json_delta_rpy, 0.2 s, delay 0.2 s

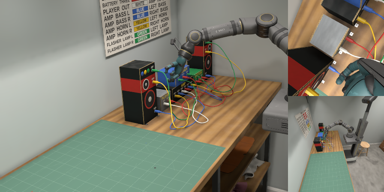R 613 146 189, 35 89 -29, 3 -32 -95, 16, tips 14 19 91, 14 60 92, 6 36 59. Base. Camera -136 1420 664, 53 -77 -35, -84 -54 -7

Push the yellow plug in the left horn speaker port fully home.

{"arm": {"position": {"x": -4.9, "y": -13.7, "z": 11.6}, "rotation": {"roll": -4.8, "pitch": -0.6, "yaw": 7.0}, "grip": 0.32}}
